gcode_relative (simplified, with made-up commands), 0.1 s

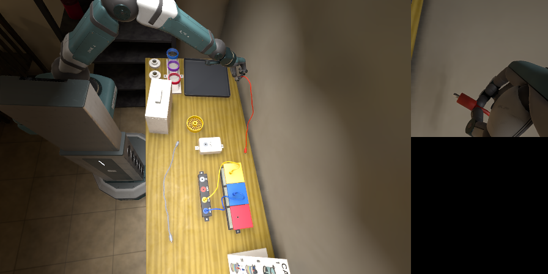R 169 -687 1094, -39 -46 -80, 75 -66 1, 0, tips 18 36 106, 19 52 108, 7 45 63. Base. Camera -448 -381 1818, 39 -14 -91, -4 -99 14

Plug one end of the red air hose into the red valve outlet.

G91 G1 X-0.3 Y2.6 Z17.3 A-0.8 B3.0 C2.7 S0.3
